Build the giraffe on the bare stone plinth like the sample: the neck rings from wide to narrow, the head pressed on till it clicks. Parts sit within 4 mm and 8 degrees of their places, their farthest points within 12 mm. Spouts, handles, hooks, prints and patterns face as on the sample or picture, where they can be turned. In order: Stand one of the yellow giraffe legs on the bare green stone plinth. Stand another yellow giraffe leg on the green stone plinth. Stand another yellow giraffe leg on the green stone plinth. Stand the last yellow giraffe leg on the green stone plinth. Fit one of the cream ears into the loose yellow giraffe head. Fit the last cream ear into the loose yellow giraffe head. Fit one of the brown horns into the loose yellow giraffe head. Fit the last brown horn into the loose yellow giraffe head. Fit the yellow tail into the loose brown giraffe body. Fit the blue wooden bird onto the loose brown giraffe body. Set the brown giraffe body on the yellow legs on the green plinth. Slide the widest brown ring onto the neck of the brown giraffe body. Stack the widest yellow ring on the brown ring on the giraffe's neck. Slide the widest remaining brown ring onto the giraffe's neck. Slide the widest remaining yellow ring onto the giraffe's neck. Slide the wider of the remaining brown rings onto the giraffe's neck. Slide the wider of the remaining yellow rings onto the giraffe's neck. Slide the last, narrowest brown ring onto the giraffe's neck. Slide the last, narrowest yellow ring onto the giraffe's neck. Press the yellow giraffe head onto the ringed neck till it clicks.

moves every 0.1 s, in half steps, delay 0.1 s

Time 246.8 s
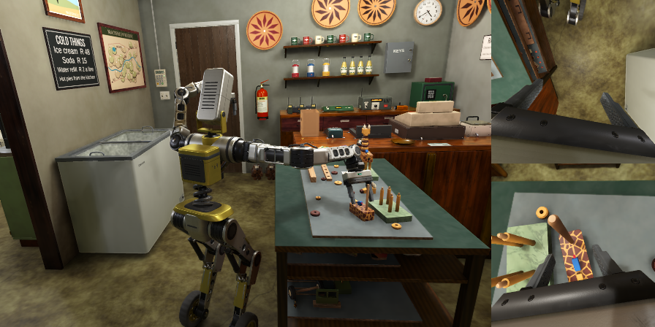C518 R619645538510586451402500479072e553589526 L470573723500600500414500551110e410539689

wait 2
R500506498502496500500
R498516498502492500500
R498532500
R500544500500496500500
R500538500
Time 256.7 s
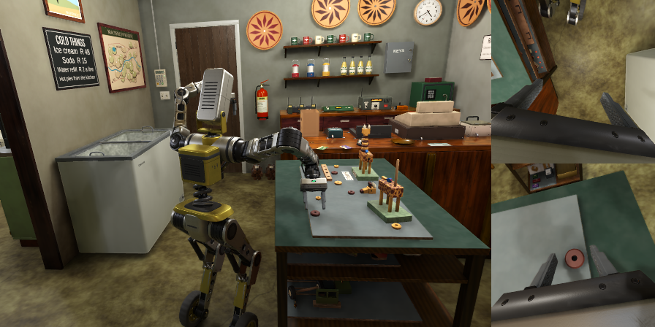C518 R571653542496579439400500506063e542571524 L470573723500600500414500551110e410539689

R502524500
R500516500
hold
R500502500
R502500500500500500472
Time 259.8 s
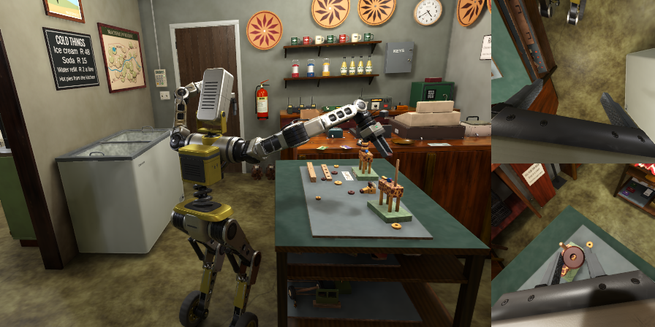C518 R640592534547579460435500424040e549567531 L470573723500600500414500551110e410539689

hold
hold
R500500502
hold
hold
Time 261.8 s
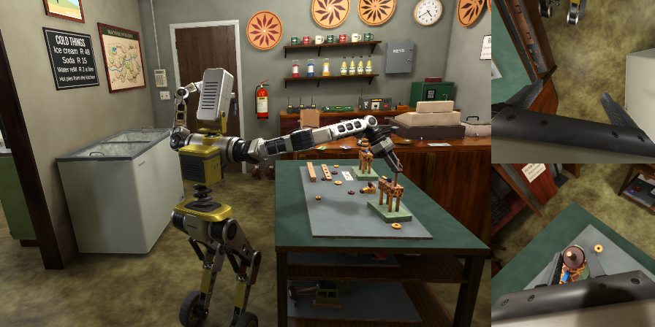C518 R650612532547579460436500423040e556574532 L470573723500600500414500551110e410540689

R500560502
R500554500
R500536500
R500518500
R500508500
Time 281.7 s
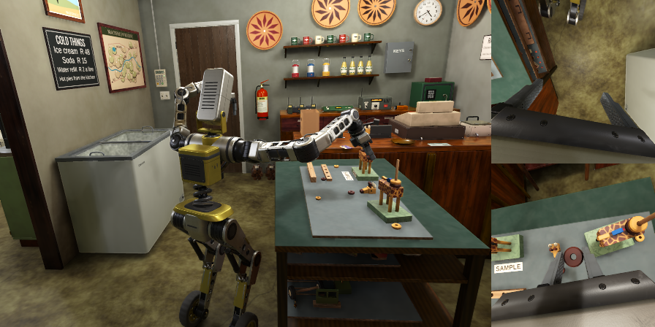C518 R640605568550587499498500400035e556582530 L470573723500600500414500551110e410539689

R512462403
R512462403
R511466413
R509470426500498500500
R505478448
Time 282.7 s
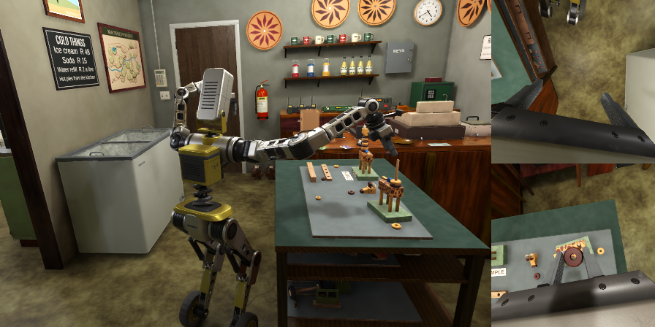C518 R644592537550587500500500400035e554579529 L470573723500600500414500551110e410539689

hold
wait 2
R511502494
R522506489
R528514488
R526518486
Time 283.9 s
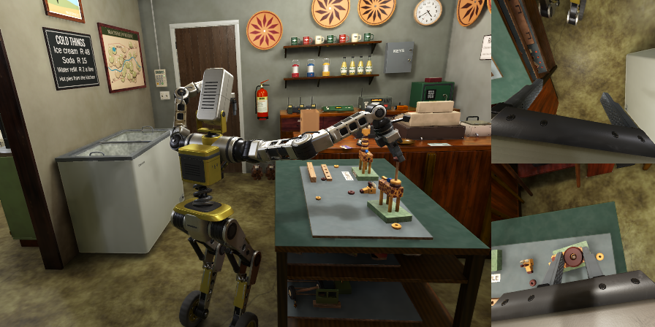C518 R650599534550587500500500400035e557581531 L470573723500600500414500551110e410539689

R500562500
R500566500
R498560500
R498542500
R500522502
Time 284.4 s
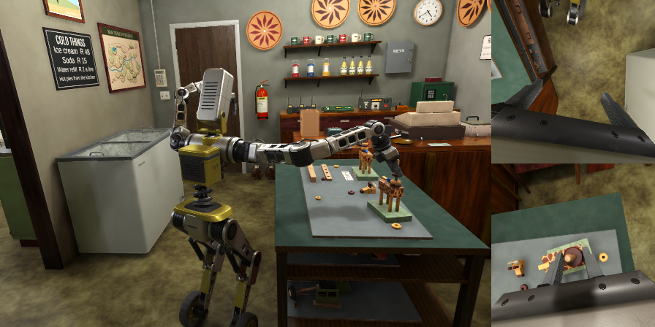C518 R650616533550587500500500400035e553586527 L470573723500600500414500551110e410540688

R500510500
R500506500
hold
hold
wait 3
R500500500500500500513
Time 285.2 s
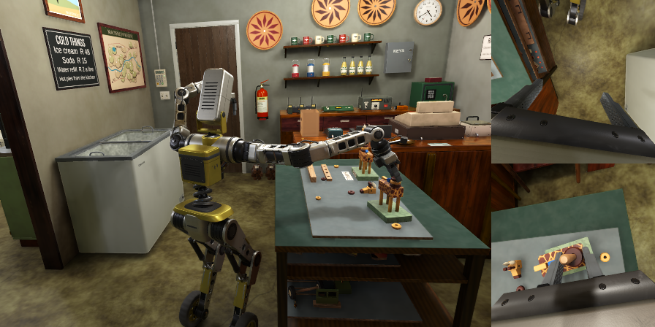C518 R650618534550587500500500400035e553587526 L470573723500600500414500551110e410540688

hold
hold
hold
R496494499
R492486499
R486474500
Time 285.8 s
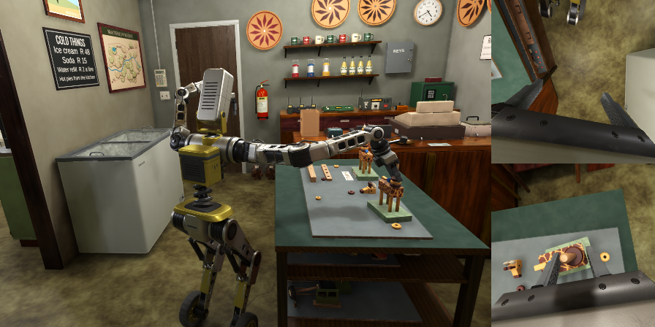C518 R649616534550587500500500400048e552586526 L470573723500600500414500551110e410540688

R478462501
R474464498500498500500
R473478494500496500500
R474504486500492500500
R471532480500486500500
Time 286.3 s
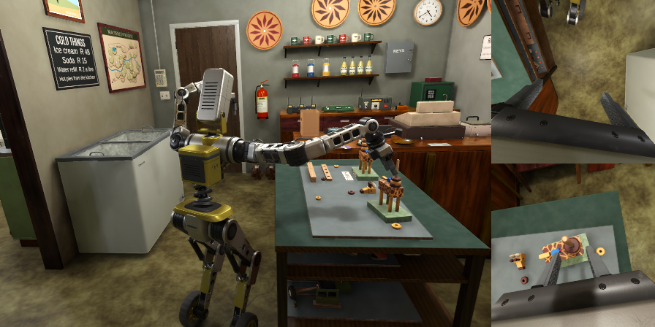C518 R643610532550587502503500400048e547584523 L470573723500600500414500551110e410540688

R468556471500478500500e460532472
R465572465500474500500e456542471
R471582460500470500500e467544477
R486586458500468500500e486546488
R504588456500470500500 Le500502500
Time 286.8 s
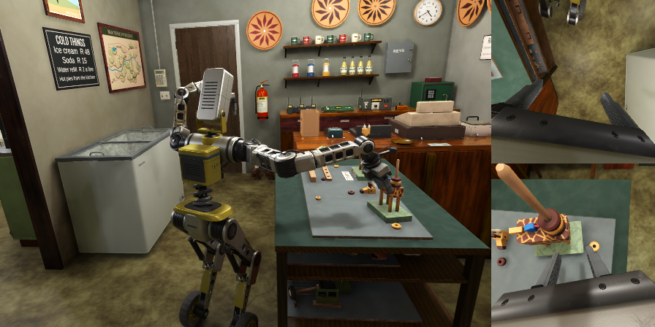C518 R635630522548586514528500404048e538595516 L470573723500600500414500551110e410538689

R519586454500470502500
R526576459500472502497
R529564464500476500500
R524546473498484500500
R516528484498490500500
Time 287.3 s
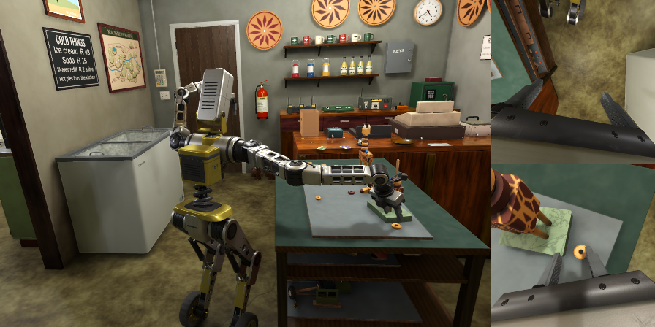C518 R642649512543587525550501413045e550603524 L470573723500600500414500551110e410539689

R508514489
R503506494500498500500
R501504496
hold
hold
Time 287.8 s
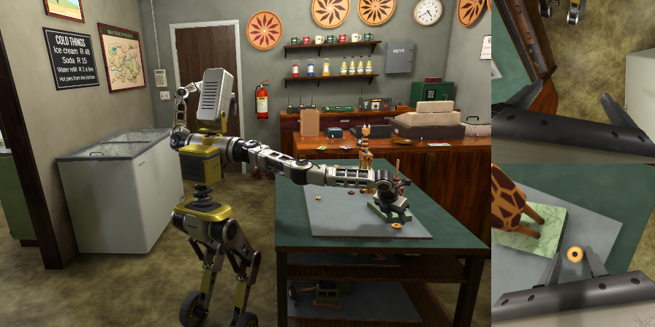C518 R643651511542587526552501415045e554604526 L470573723500600500414500551110e410539689

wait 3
R500506500
R502514500
R502524500
R502530500
R500526498
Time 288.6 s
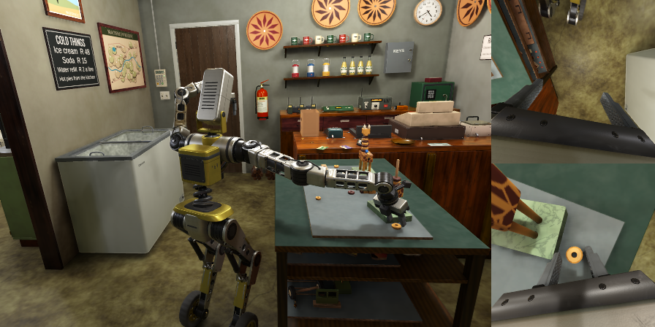C518 R643655511542587526552500415045e555606527 L470573723500600500414500551110e410539689

R500516500
hold
hold
hold
R500502498498500500482
hold
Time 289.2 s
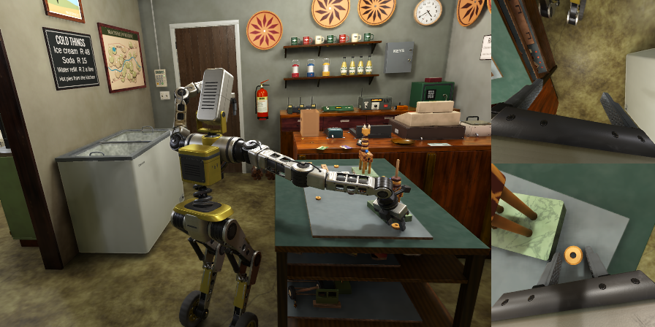C518 R643658511543587526552500414045e555606528 L470573723500600500414500551110e410539689

R500502500500500500500
hold
R500496500
R500486500
R500468502
R500446502500502500500
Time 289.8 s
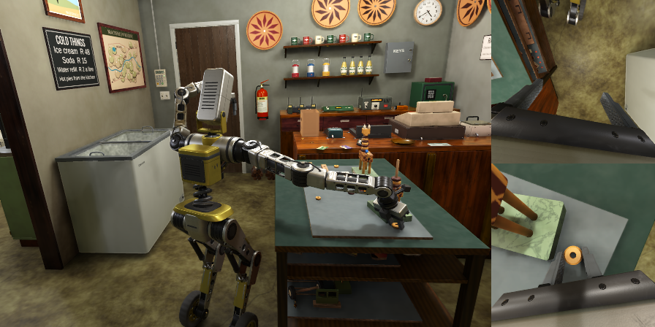C518 R643656511543587526552500415033e554605527 L470573723500600500414500551110e410539689

R499426504500508500500
R501412508500512500500
R498404512500514498500
R494402515500514500500e484464488
R485404518500514500500e478470487
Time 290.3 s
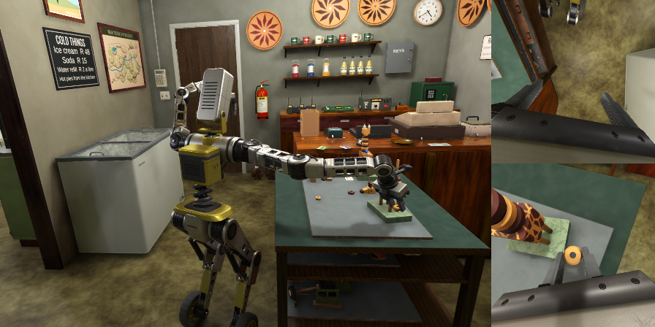C518 R643634513545587521544500410033e550595523 L470573723500600500414500551110e410539689

R476410523502516500500
R467414532502516500500
R464420539500514500500
R478424543500516500500
R503424547502516500500
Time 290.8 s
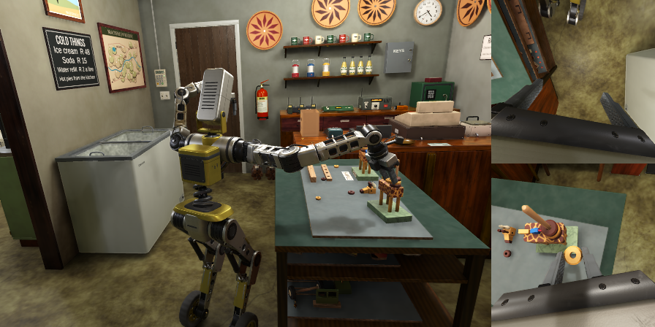C518 R635609521548587514530499405033e541585519 L470573723500600500414500551110e410539689

R525428548500514500500
R534440541500512500500
R530458529500510498500
R520476515500506498500
R511486508
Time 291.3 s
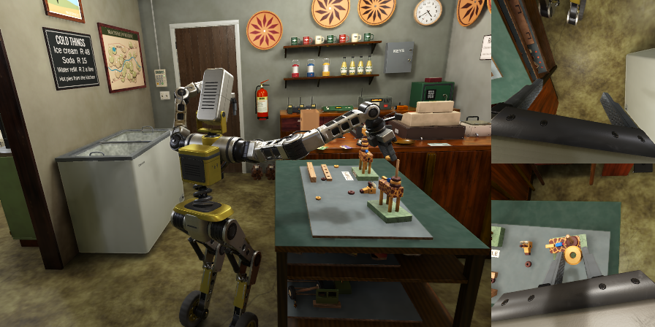C518 R641593531549587509519500402033e549577526 L470573723500600500414500551110e410539689

R505494505
R502498500
R502498500
hold
R500500500500502500500
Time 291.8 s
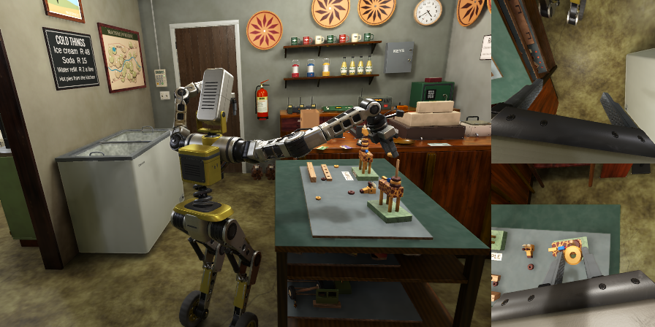C518 R642592532549586509518500402033e550576527 L470573723500600500414500551110e410539689

Re502508498
R498500500500500500500
R500502500
hold
hold
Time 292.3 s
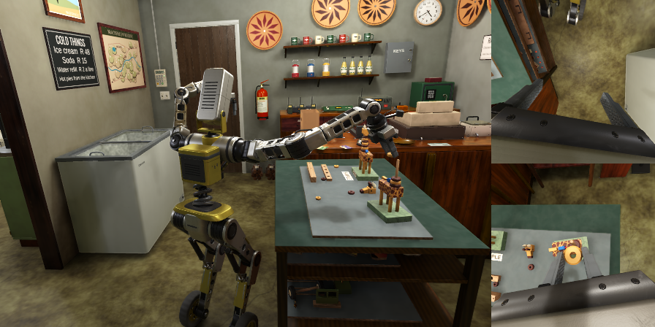C518 R642592532549587509518500402033e551577527 L470573723500600500414500551110e410539689

R512502504
R521506505
R531512507
R533514507
R521516505
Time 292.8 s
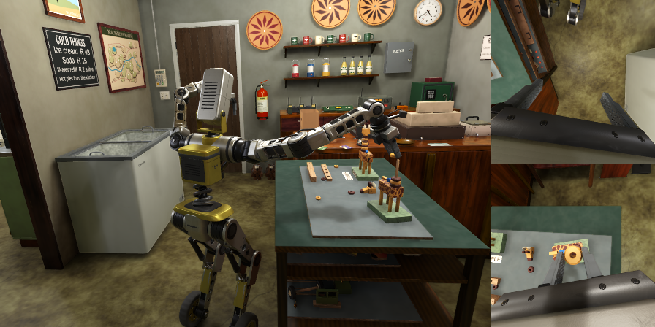C518 R647594533549587509518500402033e556577531 L470573723500600500414500551110e410539689

R508516503
R500520500
R500528500
R500544500
R500556500
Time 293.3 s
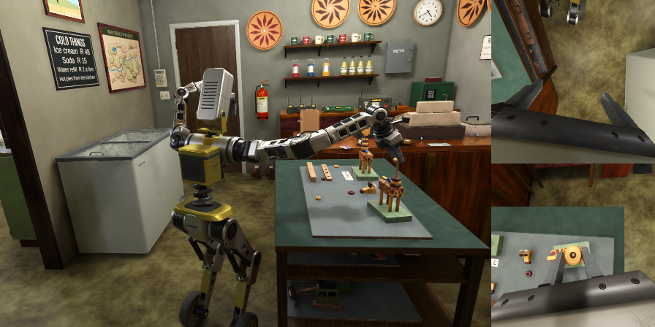C518 R649600534550586509518500402033e555580529 L470573723500600500414500551110e410539689

R500560500
R500556500
R500538500
R498520500
R498510500
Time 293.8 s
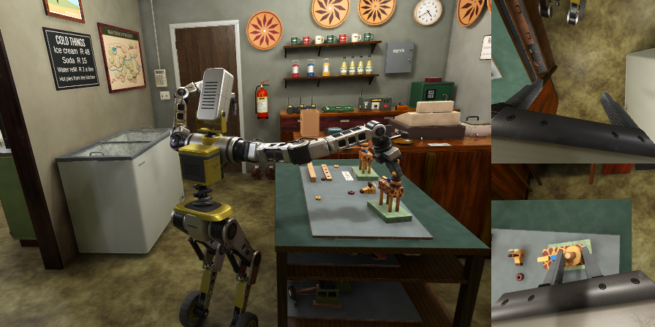C518 R649614534549586509518500402033e552584526 L470573723500600500414500551110e410539689

R500504500
hold
hold
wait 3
R500502500500500500513
hold
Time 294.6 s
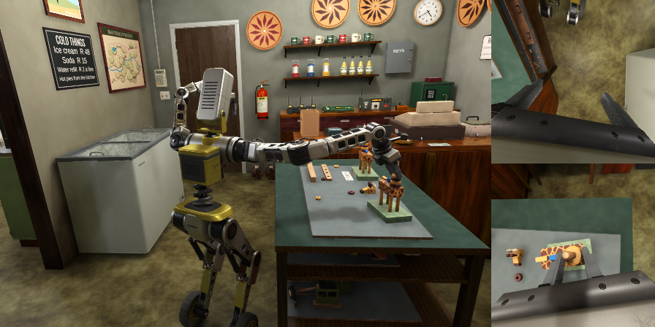C518 R649615534549587509518500402046e552584526 L470573723500600500414500551110e410539689

hold
hold
R498494500
R492484499
R484472498
R477458495
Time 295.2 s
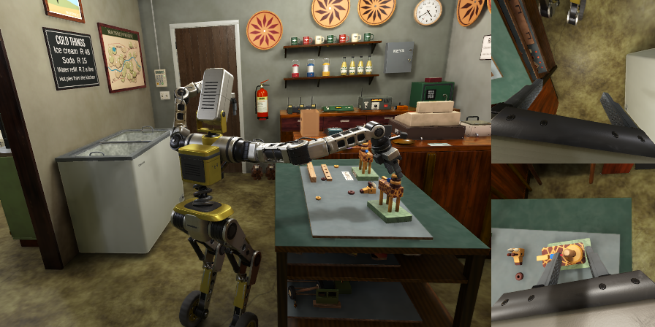C518 R648612534549587509518500402046e551583525 L470573723500600500414500551110e410539689

R472462500
R472480512e480498487
R470506528e474508482
R465532545
R459546559
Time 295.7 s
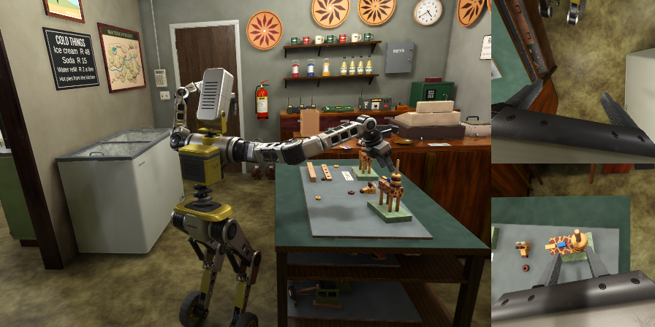C518 R639610539550586508518500402046e544583521 L470573723500600500414500551110e410539689

R454554568
R453560574
R457562577
R466560580502498502503
R474560583e517508507
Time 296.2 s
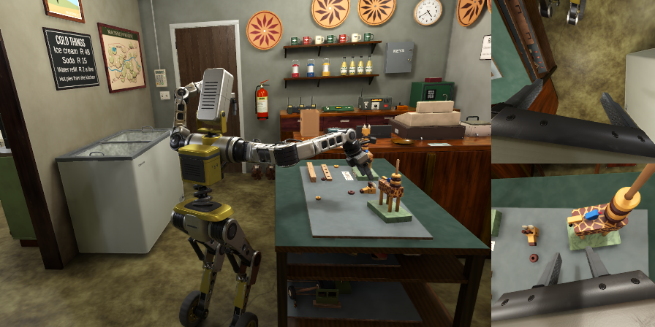C518 R628625559549586509518500402048e538583518 L470573723500600500414500551110e410539689

R484562585500498500500e532510515
R494562586e543508522
R502560587e554510530
R508558588
R510556582500498500500
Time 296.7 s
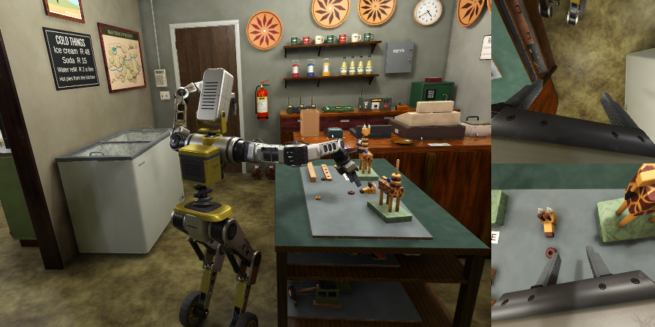C518 R626642583549586509518500402049e551586525 L470573723500600500414500551110e410539688

R510550572
R506536555500500500503
R503522535
R503512519
hold
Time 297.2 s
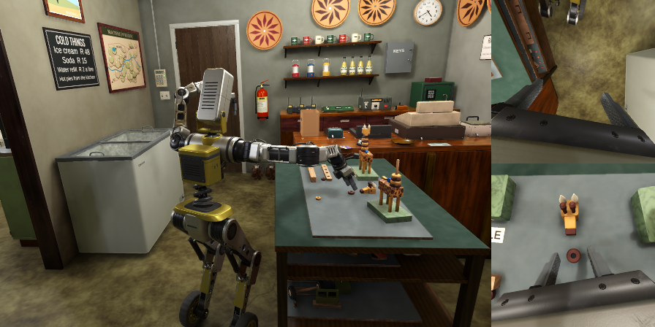C518 R628651596549587509519500402052e561589533 L470573723500600500414500551110e410539689

R500502502
R500500502
hold
hold
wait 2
R500506498
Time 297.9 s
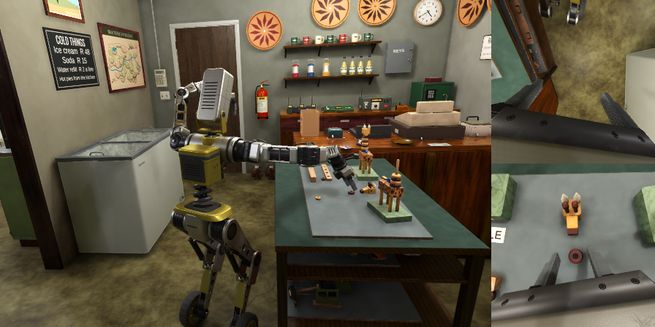C518 R628651597549587509519500402052e561589533 L470573723500600500414500551110e410539689

R500514498
R500524498
R500530498
R500526500
R502516500
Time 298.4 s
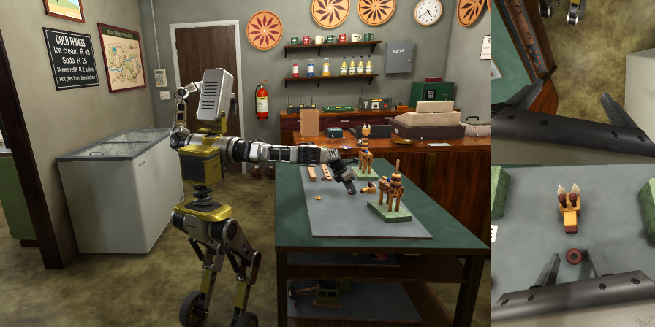C518 R628657596549587509519500402052e562589534 L470573723500600500414500551110e410539689

hold
R500502498
R500500500500500500473
hold
R500500500
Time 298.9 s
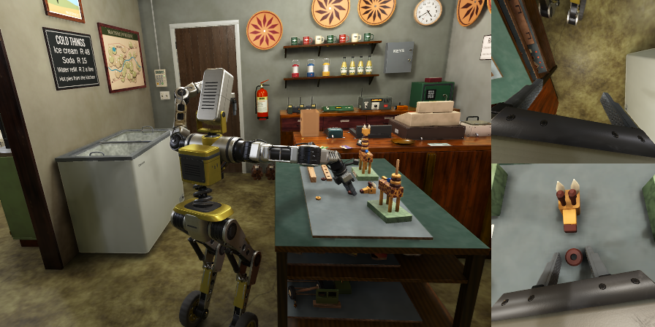C518 R628658596549587509519500402029e562590534 L470573723500600500414500551110e410539689

hold
R500498500
R500488500
R500476498
R501458490
R505442479
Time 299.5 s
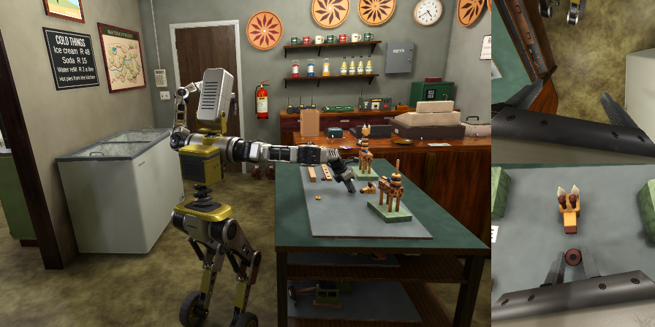C518 R628653595549587509519500402030e561589533 L470573723500600500414500551110e410539689

R510430459e471492474
R514424441e468498471
R518422432e468494473
R518424428e469488477
R521428424e471490480
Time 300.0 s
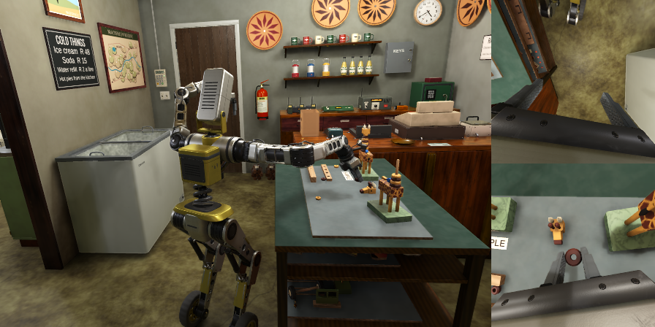C518 R632632580549587510519500402030e552586526 L470573723500600500414500551110e410539689

R521430422500502500500e478496485
R521428422e485498490
R519428424
R519430422
R519432422
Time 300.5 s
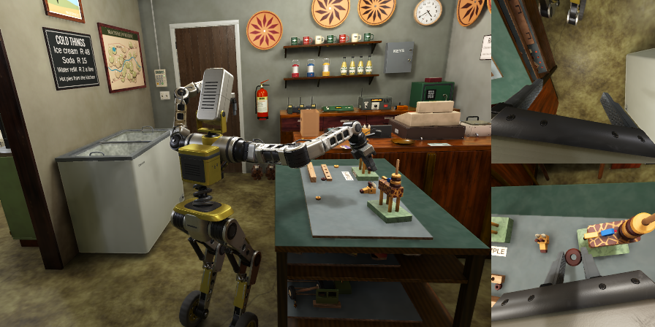C518 R638613558549587509518500402030e548585523 L470573723500600500414500551110e410539689

R521430424
R521430424
R518438432
R516448442
R512464459498502500500
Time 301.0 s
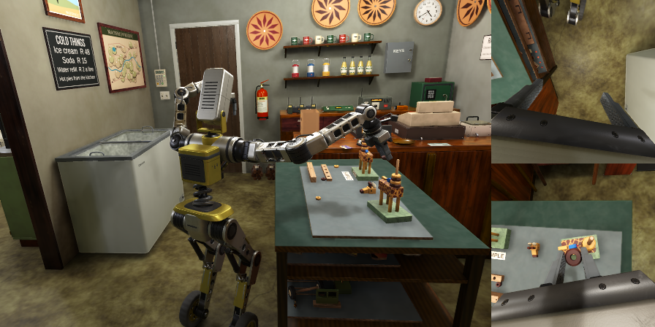C518 R643595539549587510519500402030e552581527 L470573723500600500414500551110e410539689

R507480477
R504490488
hold
R500498498
hold
hold
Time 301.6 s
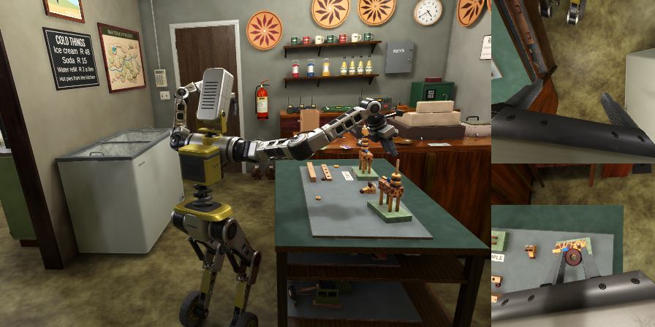C518 R644592536549587508518500402030e553579529 L470573723500600500414500551110e410539689

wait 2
R508502497
R519504495e518506515
R529510494
R534514491
R523516493
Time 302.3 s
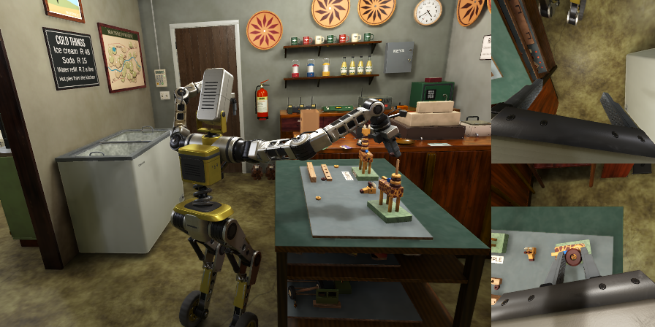C518 R648594535549587509518500402030e558579533 L470573723500600500414500551110e410539689

R508516497
R500516498
R500520498
R500534500
R500548500
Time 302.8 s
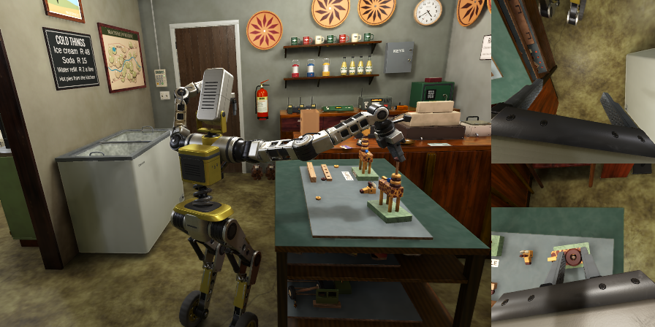C518 R651599534549587508518499402030e558582531 L470573723500600500414500551110e410539689

R500552500
R500548500
R498534500
R498518502
R500508500
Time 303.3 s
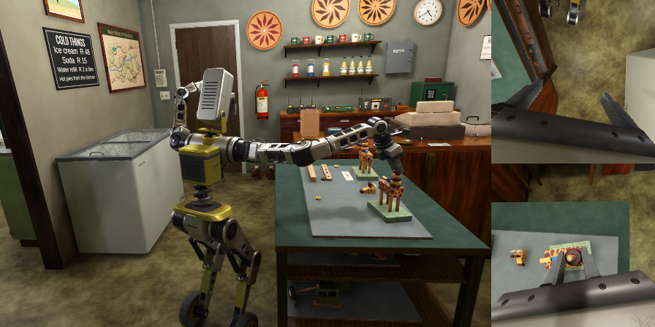C518 R650611534549587508518500402030e555586528 L470573723500600500414500551110e410539689

R500504500
R500504500
hold
hold
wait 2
R500500500500500500514
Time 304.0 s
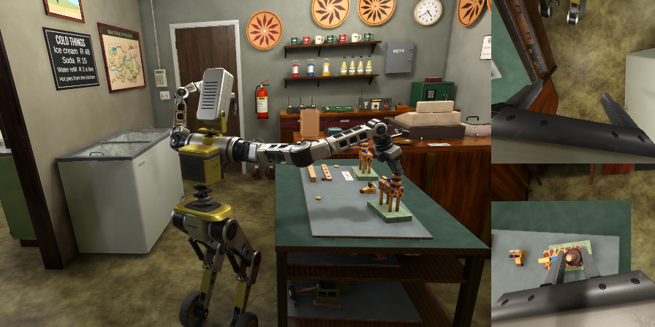C518 R650611534549587509518500402030e555586528 L470573723500600500414500551110e410539689

hold
hold
hold
R496494499
R492484499
R484470496
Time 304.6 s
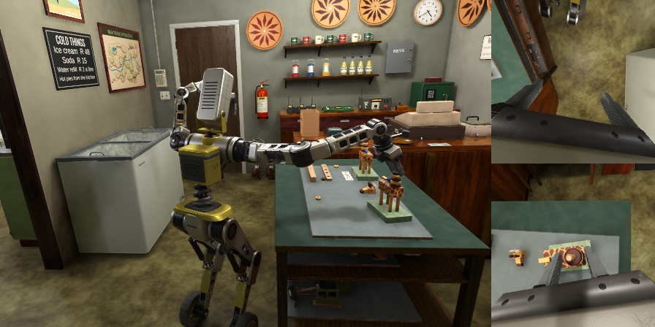C518 R650611534549587509518500402044e554586527 L470573723500600500414500551110e410539689

R475456494e487492492
R474442496e492488497
R484432498500498500500
R492440511502496500500
R495460532500496498500
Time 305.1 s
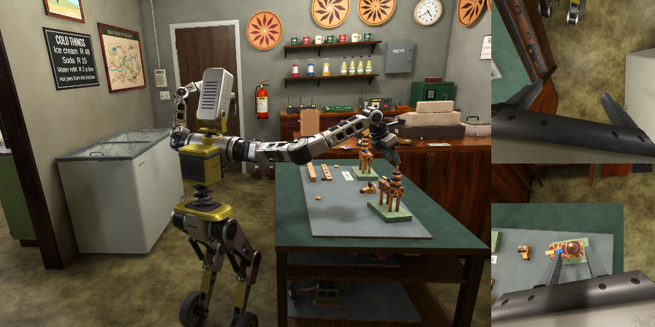C518 R645596533549586509519500402044e554581528 L470573723500600500414500551110e410539689

R498486556500494498500
R498508583500494498500
R498526599500494498500
R495536604501492496500
R495538604503492496500
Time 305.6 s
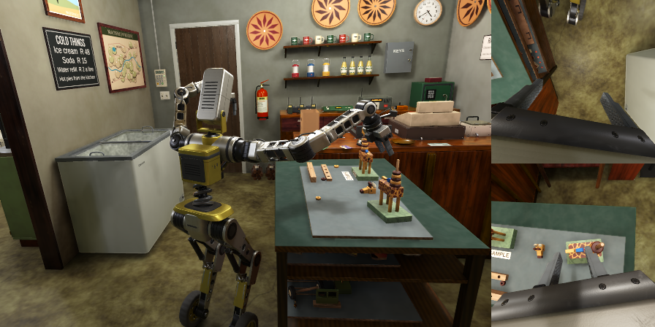C518 R644596553551585512524499403044e554582528 L470573723500600500414500551110e410539689

R495538604502494498500e518516513
R497540605502494498500
R497540605500494498500
R495538604500494498503
R495538604502492498500
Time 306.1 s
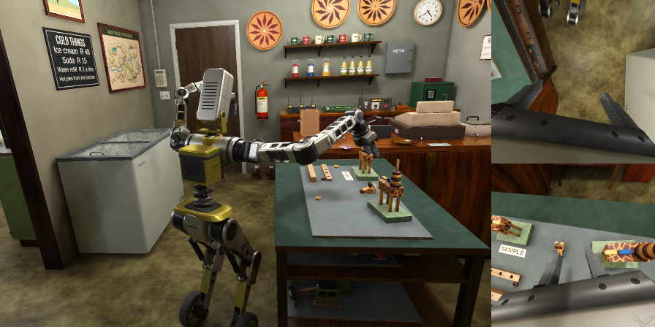C518 R642607582552584515529499404045e561585534 L470573723500600500414500551110e410539688

R497538603502492498500
R497538603500494498500
R495540604500494498500
R495540604503494496500
R497538605503494496500
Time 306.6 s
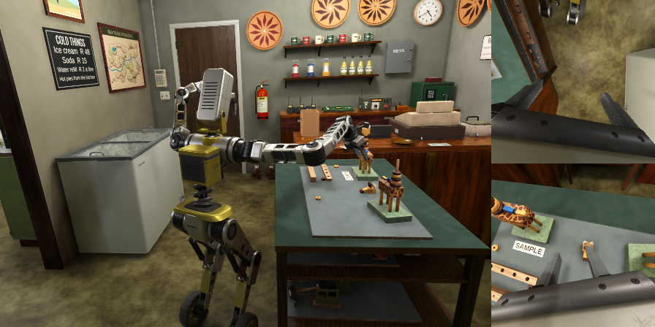C518 R641618611552583520535500407047e571593546 L470573723500600500414500551110e410539688

R497538605500494498500
R495540604500494498500e532540571
R495538602503494496500
R495536602503492496500
R495540604500492498500
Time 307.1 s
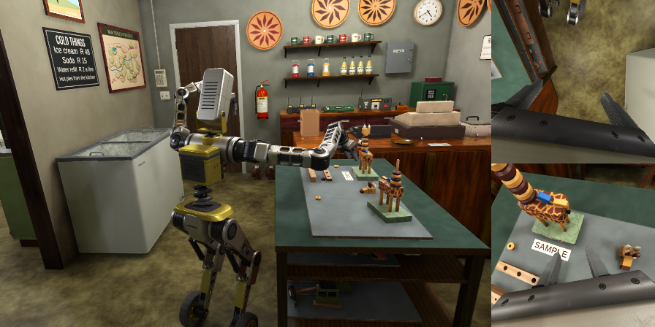C518 R640628639553581524541500409047e579604567 L470573723500600500414500551110e410539689

R497540605500494498500
R497538605502494498500
R495538602503494496500
R495540602501494496500
R495538604500494498503
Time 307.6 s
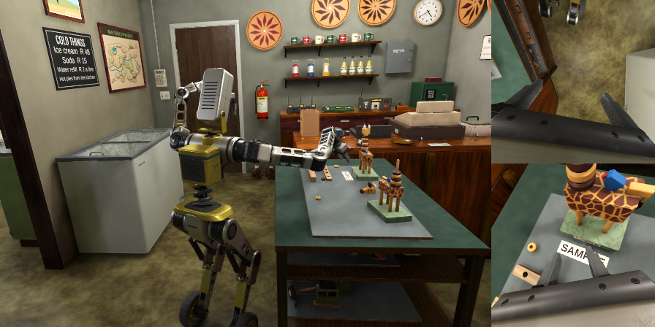C518 R639640668553580528546500411047e580612592 L470573723500600500414500551110e410539689

R495538604502494498500
R496536598503494496500
R497534589503494496500
R498524568
R498516542500498498500
